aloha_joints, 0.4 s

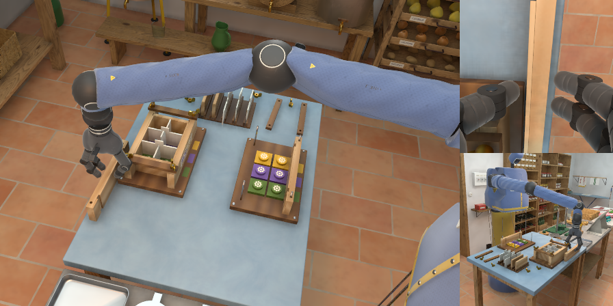R joints 91 -3 -120 34 -73 24 116, 1029 -11 56, 0 0 -100, 97 25 0, 34, tips 0 -29 176, 15 27 178, -15 27 178. Torso joints 773. Base. Camera 414 602 1108, 24 -62 -75, -89 -45 9
[1.584, -0.045, -2.086, 0.591, -1.270, 0.427, 2.022, 0.22, 0.000, -0.029, 0.176, 0.015, 0.027, 0.178, -0.015, 0.027, 0.178, 0.773, 0.000, 0.000, 0.000]

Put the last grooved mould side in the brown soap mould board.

[1.566, -0.047, -2.085, 0.581, -1.256, 0.414, 2.021, 0.22, 0.000, -0.029, 0.176, 0.015, 0.027, 0.178, -0.015, 0.028, 0.178, 0.776, 0.000, 0.000, 0.000]
